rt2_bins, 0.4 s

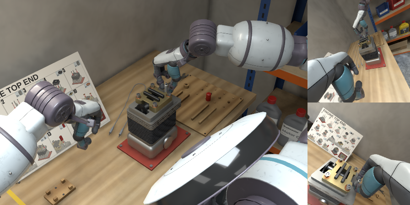R 635 -382 1042, 0 0 -100, 100 8 0, 4, tips 22 41 152, 24 74 155, 9 56 87. L 617 -43 1047, 1 0 -100, -49 87 0, 12, tips 24 -35 134, 26 -81 136, 9 -54 93. Base. Camera -30 322 1786, 55 -53 -65, -70 -71 -1

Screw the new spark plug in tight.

0 128 128 128 128 128 128 255 115 135 128 139 121 128 128 128 128 128 128 128 128 128 128 229 128 128 128 128 128 128 128 128 128 128 128 128
